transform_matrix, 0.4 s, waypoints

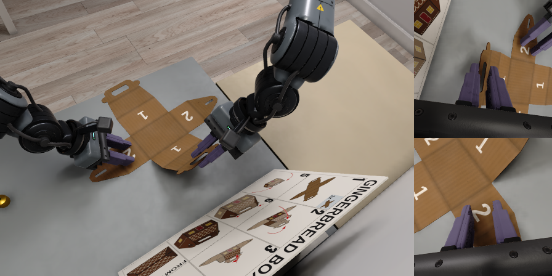R 442 -220 20, 16 65 -74, 97 -23 1, 30. L 563 -95 110, -7 -53 -85, -96 -20 21, 15. Base. Camera 775 -294 681, -37 35 -86, 49 86 13
right matrix: 0.171 0.972 0.161 0.442 0.723 -0.234 0.649 -0.220 0.669 0.005 -0.743 0.020; gripper: 0.030
left matrix: 0.282 -0.957 -0.072 0.563 -0.825 -0.204 -0.527 -0.095 0.489 0.208 -0.847 0.110; gripper: 0.015
base: 0.000 0.000 0.000

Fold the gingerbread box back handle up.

right matrix: 0.168 0.974 0.154 0.440 0.723 -0.228 0.652 -0.221 0.670 0.002 -0.743 0.017
left matrix: 0.284 -0.955 -0.079 0.520 -0.824 -0.201 -0.529 -0.095 0.490 0.216 -0.845 0.134; gripper: 0.018
base: 0.000 0.000 0.001
